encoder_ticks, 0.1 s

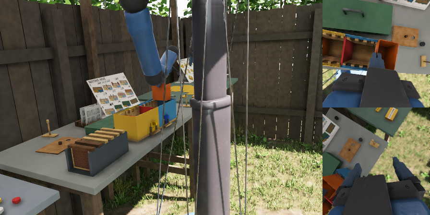R joints 35 7 133 9 -109 -12, 449 -433 342, 50 -17 -85, -31 -95 0, 94. L joints -54 20 93 -29 -105 69, 455 -118 239, 44 19 -88, 42 -91 1, 2. Torso joints 824. Base. Camera -883 745 505, 81 -53 -25, -56 -83 -6
2447,2127,3561,2153,811,1916,94,1439,2280,3110,1723,856,2832,2,824,0,0,2048

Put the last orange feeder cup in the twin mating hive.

2447,2127,3560,2154,811,1916,94,1438,2271,3093,1727,880,2845,0,825,0,0,2048
